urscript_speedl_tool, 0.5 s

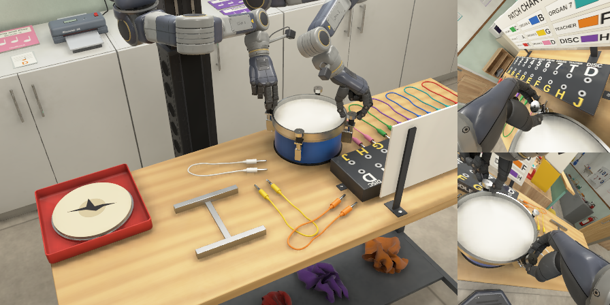R 76 734 1214, 0 100 0, 16 0 -99, 19, tips 15 30 124, 24 64 125, 6 64 125, -10 43 56, -22 42 51. L 302 733 1126, 0 100 0, -99 0 14, 29, tips 15 -25 124, 24 -69 126, 6 -69 125, -10 -40 66, -21 -39 60. Base. Camera 866, -4 60 80, 100 6 0

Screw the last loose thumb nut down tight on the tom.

speedl(in_tool([-0.001, 0.000, 0.001, 0.00, 0.00, -1.11]), a=5) # right
rq_move(178) # right
set_thumb([-0.004, -0.039, 0.011]) # right
set_index([0.003, 0.023, 0.005]) # right
set_middle([0.000, 0.023, 0.006]) # right
set_ring([0.000, 0.000, 0.000]) # right
set_little([0.000, 0.000, 0.000]) # right
speedl(in_tool([-0.001, -0.002, 0.000, 0.00, 0.00, 1.11]), a=5) # left
rq_move(243) # left
set_thumb([0.004, -0.035, -0.012]) # left
set_index([-0.003, 0.016, -0.005]) # left
set_middle([0.000, 0.012, -0.006]) # left
set_ring([0.000, 0.000, -0.005]) # left
set_little([0.001, 0.001, -0.005]) # left
set_base([0.000, 0.000, 0.000])
